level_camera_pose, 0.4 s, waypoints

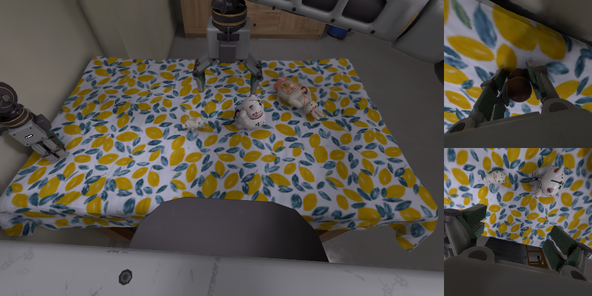R 14 326 410, 0 100 0, 100 0 -6, 112. L -547 555 376, 0 100 1, -60 0 80, 42. Camera 575, 0 82 57, 100 0 0
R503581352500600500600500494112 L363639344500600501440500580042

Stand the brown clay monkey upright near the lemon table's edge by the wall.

L363632344500600501440500580039
